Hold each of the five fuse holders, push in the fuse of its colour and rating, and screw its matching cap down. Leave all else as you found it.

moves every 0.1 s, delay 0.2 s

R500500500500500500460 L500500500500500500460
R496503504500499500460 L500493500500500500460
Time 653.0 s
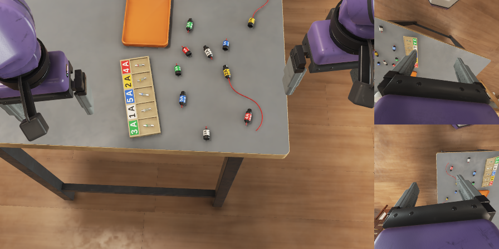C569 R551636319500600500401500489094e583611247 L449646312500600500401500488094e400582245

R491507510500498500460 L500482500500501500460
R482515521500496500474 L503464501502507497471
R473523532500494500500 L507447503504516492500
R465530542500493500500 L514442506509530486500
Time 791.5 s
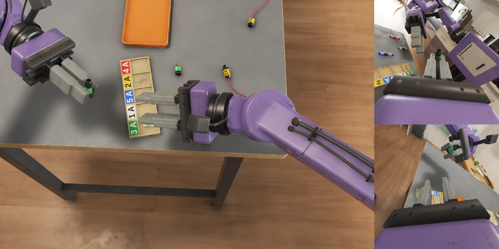C569 R480664321408535519493439579029e588629250 L461651321577511437446459427011e391636276

R502534503459508493500
R501529502474505495500
R500520501487503497500
hold
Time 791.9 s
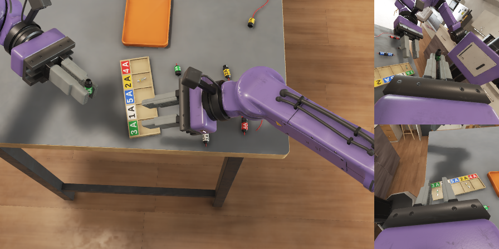C569 R481675322412548502498493600029e580620259 L460651321577511437446459427011e391636276

hold
hold
hold
hold
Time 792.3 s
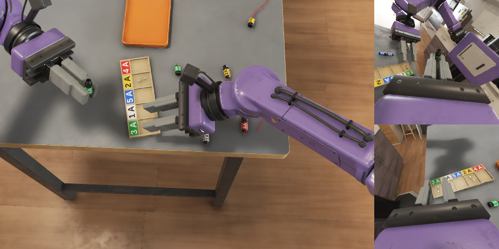C569 R481679322413550500500500600029e578620262 L461651321577511437446459427011e391636276

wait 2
R500503499500500500481
R500507499
R500511499
R500514500
R500514500
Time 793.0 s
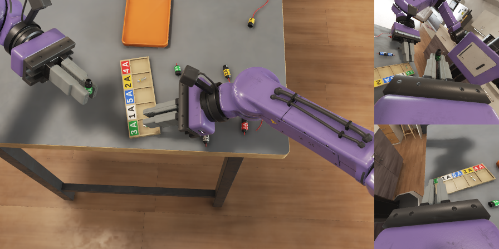C569 R481680322413550500500500600009e578620262 L461651321577511437446459427011e391636276

R500514500
R500511500
R500509500
hold
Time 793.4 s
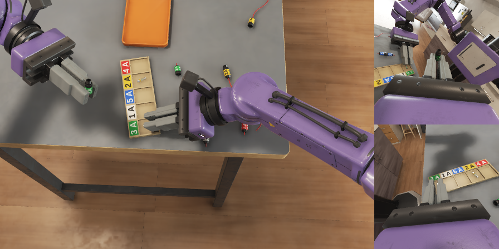C569 R481684322413550500500500600009e577622263 L461651321577511437446459427011e391636276

hold
hold
R500501500500500500497
hold
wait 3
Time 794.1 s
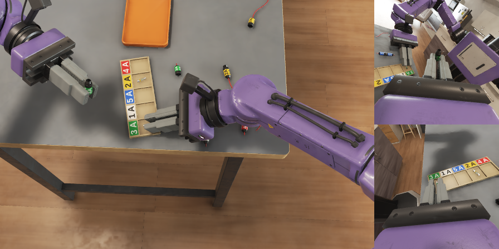C569 R481686322413550500500500600009e577623264 L461651321577511437446459427011e391636276

hold
R500501500500500500497
hold
hold
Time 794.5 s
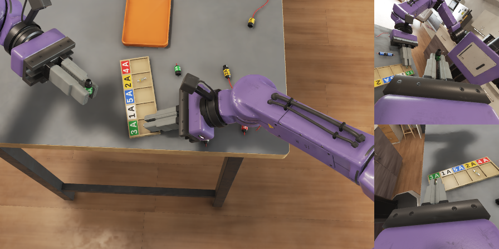C569 R481686322413550500500500600004e577623264 L461651321577511437446459427011e391636276

R500501500500500500505
hold
hold
hold
hold
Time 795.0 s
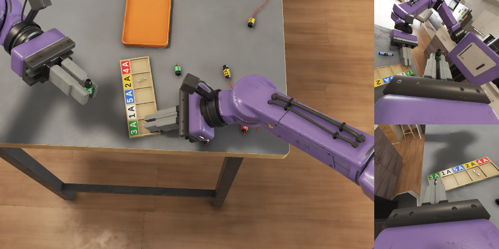C569 R481686322413549500500500600004e577623264 L461651321577511437446459427011e391636276

R500491500500500499500
R499480500501499498500
R497463501505497495500
R494449502510495491500
R490439504517490484500e482454491
R486434506522485477500e470444492
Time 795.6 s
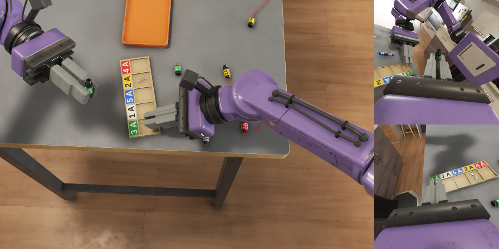C569 R481682322414551500499499600004e577620263 L461651321577511437446459427011e391636276

R483433508527479470500
R480433509530473465500
R478435509530467462500
R476439509528463460500
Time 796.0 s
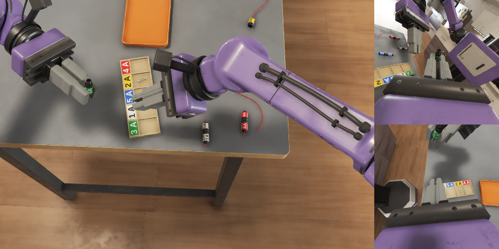C569 R477662324426567501483479596004e569604260 L461651321577511437446459427011e391636276

R475445508524460458500
R474453506519458458500
R473469501513460460500e421489510
R475486496508464465500
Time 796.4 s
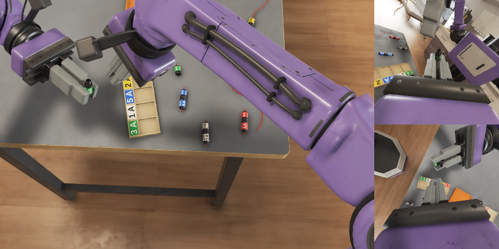C569 R471644327455589504444468577004e547587260 L461651321577511437446459427011e391636276

R481502493505475476500
R488512492502485486500
R494512493501494495500
hold
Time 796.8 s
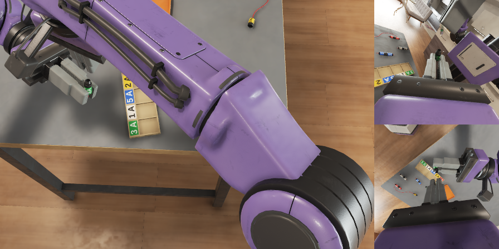C569 R463635326496600508408493538004e524585263 L460651321577511437446459427011e391636276

hold
hold
hold
hold
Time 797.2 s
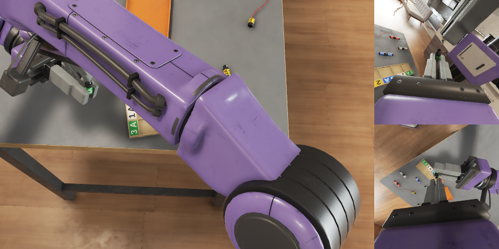C569 R461638325500600509406497533004e522584263 L461651321577511437446459427011e391636276

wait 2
R500503500498500500500
R500506501496499500500
R500508500
R499508499
R499506498499500500500
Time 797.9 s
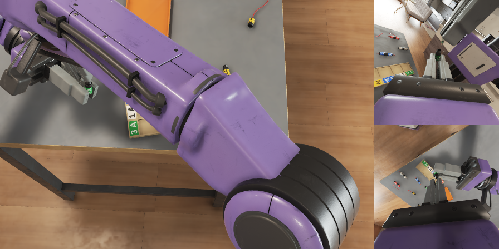C569 R461638325500600507406498533004e522585263 L461651321577511437446459427011e391636276

R499505497
R499504497
R499505498
hold
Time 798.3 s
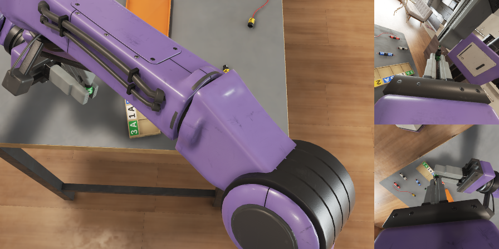C569 R461641325500600505405498532004e522586264 L461651321577511437446459427011e391636276

R500502499
hold
hold
R500502498
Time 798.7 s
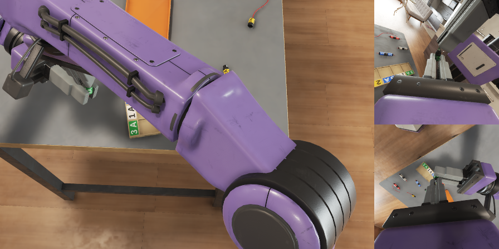C569 R461642324500600505405498532004e522586264 L461651321577511437446459427011e391636276

R499504498
R499507496
R498509496
R498510495
R498510495 L500498500500499500500
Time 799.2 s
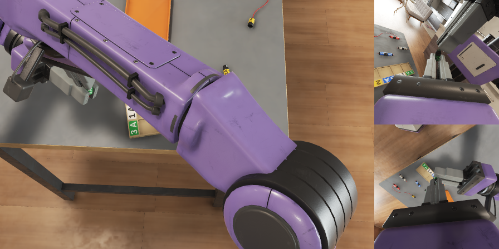C569 R460643324500600505405498532004e522585264 L461651321577512437446459427011e391636276

R498509495
R498508496 L500497501
hold
hold
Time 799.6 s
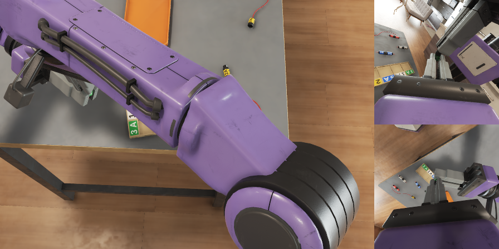C569 R460645323500600506405498533004e523585264 L460652320577512437446458427011e391636276

hold
hold
R500501499
R501497501498500500510
R501497501498500500509
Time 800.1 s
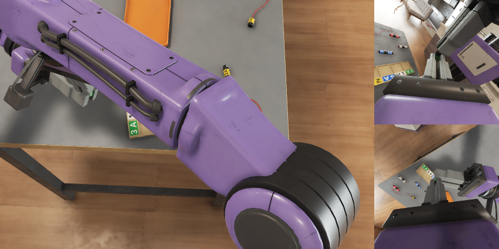C569 R460645322500600506405498533004e523585263 L460652320576513437446458427011e391636276

R501498502499500500500
hold
R500497501500500501515
R502490504e502502503
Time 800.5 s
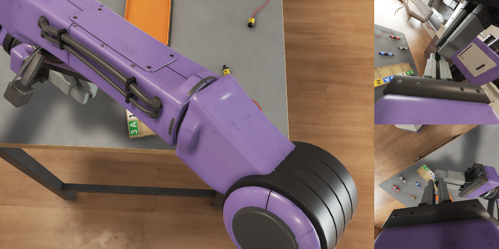C569 R460644323500600505405499533013e522585264 L460651321577512437447459426011e391635276

R507481510499499500500
R518477523497495499500
R530482535494491499500
R542503543490485499500
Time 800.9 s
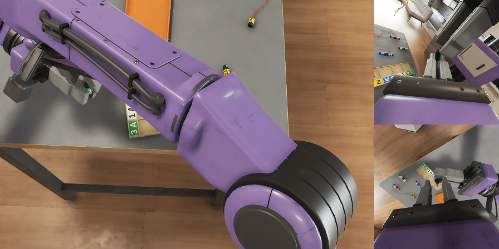C569 R461642324500600504405498532028e523586264 L460651321577512437447459426011e391635276

R549526545488481499500
R552547543486479499500e507545539
R551559539486479499500e506550538
R547567535486480500500e502556536
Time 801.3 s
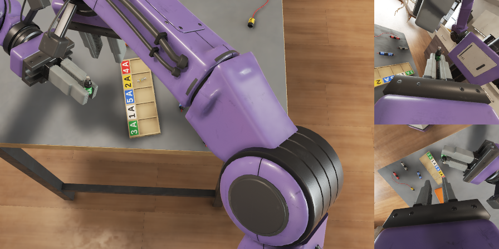C569 R469639334500600498403501522028e523593272 L460651321577512438447459426011e391635276

R544570531487481501500
R538569526489483501500
R531563521491486501500
R521552514494490501500
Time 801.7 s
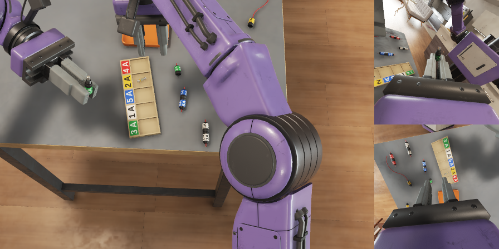C569 R485657346503598482400503500028e524609284 L461651321577512438447459426011e391635276

R512539508
R505524503
hold
R500503500500500500500
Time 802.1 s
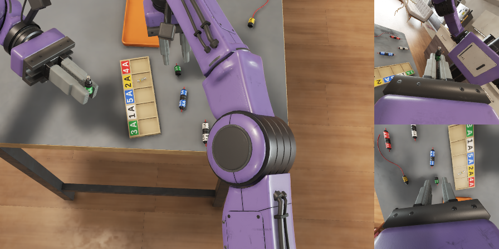C569 R495676353504596473401500485028e521623289 L461651321577512437447459426011e391635276

hold
R500500500
hold
R500500500
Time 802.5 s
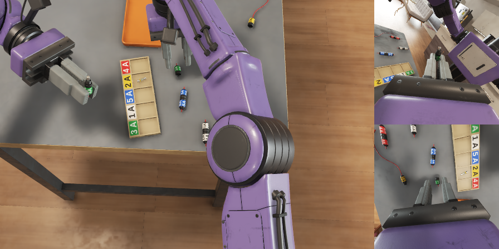C569 R495680353505596472401500484028e521625289 L461651321577512437447459426011e391635276

hold
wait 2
R500504500500500500493
R500508500500499500500
R500514500
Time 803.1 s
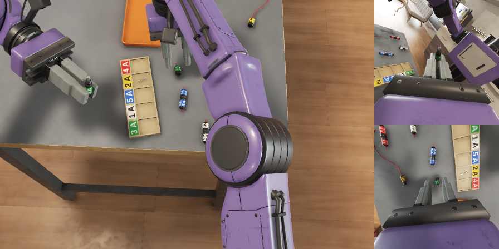C569 R495680353505596472401500484028e521625289 L460651321577512437447459426011e391635276

R500516500
R500517500
R500516500
R500514500
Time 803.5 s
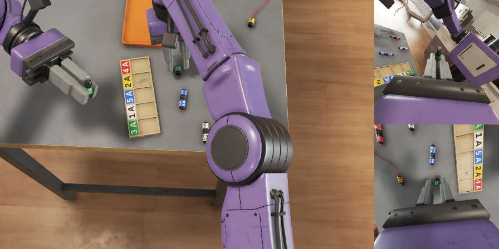C569 R495684353505596472402500483021e521626290 L460651321577512437447459426011e391635276

R500511500
hold
hold
hold
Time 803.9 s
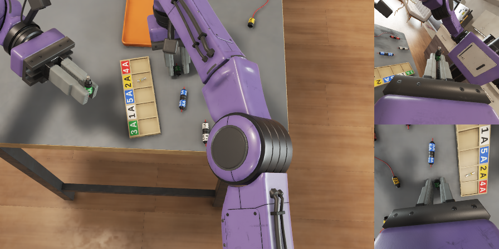C569 R495689353505596472402500483021e521628290 L460651321577512437447459426011e391635276

R500500500
hold
hold
R500500500500500500479
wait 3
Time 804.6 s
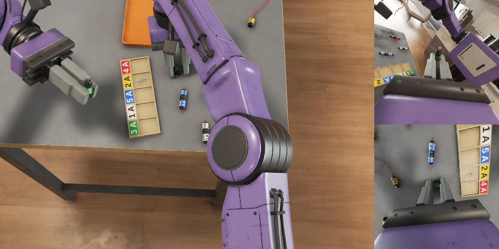C569 R495689353505596472402500483021e521628290 L460651321577512437447459426011e391635276

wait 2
R500489500
R498477499500498502500
R494457496498494510500
R488444492497488520500
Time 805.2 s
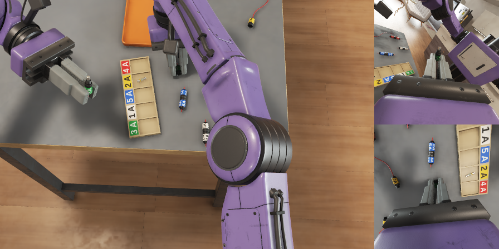C569 R495689353505596472402500483012e521628290 L461651321577512437447459426011e391635276

R481434487496481534500e524483495
R475432483497476545500e532487495
R471434480501473552500e543492494
R469439478505472556500
